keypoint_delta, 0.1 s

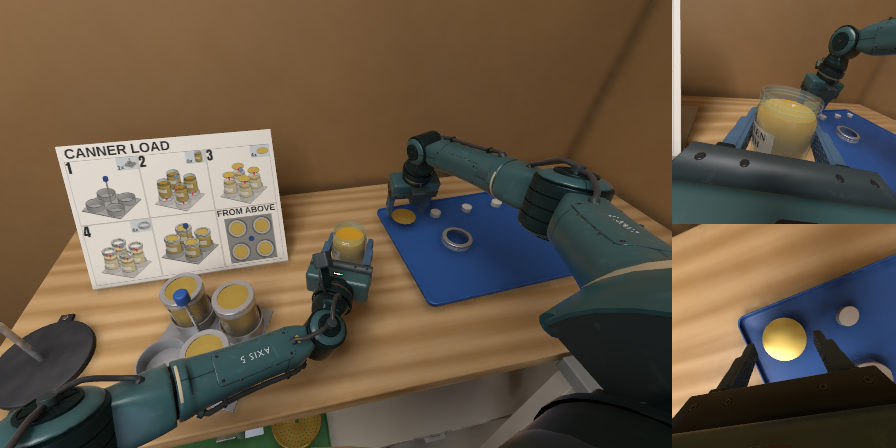R 183 502 647, -2 97 24, 99 -1 11, 78. L 30 433 451, 25 1 97, 97 0 -25, 67. Base. Head -27 40. Camera 545, 0 65 76, 100 0 0

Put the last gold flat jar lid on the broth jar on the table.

R499513503 L500499500491500502510500497 B500500500 E501500
